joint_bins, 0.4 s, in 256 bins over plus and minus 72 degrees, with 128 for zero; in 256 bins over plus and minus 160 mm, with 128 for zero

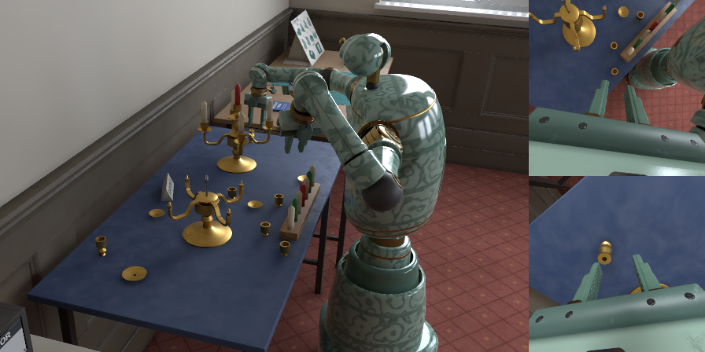R joints 79 71 -65 71 -125 106 84, 515 -543 94, 4 11 -99, -88 48 2, 50. L joints 140 89 -80 118 -100 137 105, 335 351 383, 14 -41 -90, -94 -34 1, 26. Torso joints 232. Base. Camera 314 1729 985, 6 -89 -45, -100 -9 3

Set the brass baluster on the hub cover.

132 123 123 119 130 125 129 115 128 128 128 128 128 128 128 60 128 128 128 128
